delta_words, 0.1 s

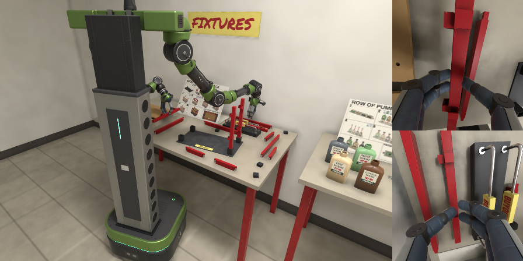R 414 647 1575, -15 98 -11, -57 -18 -80, 1, tips 0 -10 145, 12 9 146, -12 8 147. L -204 647 1618, 10 99 -13, 82 -16 -55, 14, tips 0 14 144, 12 -17 146, -12 -17 146. Base. Camera 1477, 1 44 90, 100 -1 0

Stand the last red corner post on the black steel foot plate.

R right 2 up 1 away 2 tipright 1 open 17t500488500i500512500m500513500 L left 2 up 3 away 8 tipaway 2 cw 1 tipleft 1 close 14t500477487i500522490m500522490 B500500500
